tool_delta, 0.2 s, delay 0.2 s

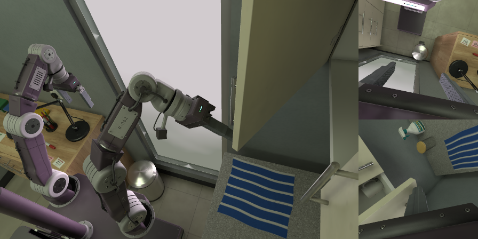R 61 515 325, 76 61 -20, -48 75 45, 0. L -552 678 665, 0 100 0, -94 0 34, 110. Camera 2032, -12 79 60, 99 15 0

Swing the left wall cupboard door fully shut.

R528430572509501504500 L500500500500500500500
